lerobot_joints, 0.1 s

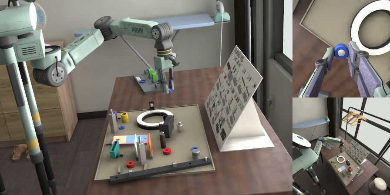R joints -38 109 87 100 71 89 3, 710 -126 903, 0 -1 -100, -92 -40 0, 28. Torso joints 603. Base. Camera 315 -1636 1497, 18 91 -38, 97 -23 -11
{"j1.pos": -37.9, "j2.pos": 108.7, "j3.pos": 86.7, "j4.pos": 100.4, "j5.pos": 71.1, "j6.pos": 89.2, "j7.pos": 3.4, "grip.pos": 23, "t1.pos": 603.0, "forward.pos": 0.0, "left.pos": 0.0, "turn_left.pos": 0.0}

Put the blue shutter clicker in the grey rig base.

{"j1.pos": -45.1, "j2.pos": 108.5, "j3.pos": 85.6, "j4.pos": 102.8, "j5.pos": 70.7, "j6.pos": 90.0, "j7.pos": 7.0, "grip.pos": 16, "t1.pos": 603.0, "forward.pos": -0.1, "left.pos": 0.1, "turn_left.pos": 0.0}
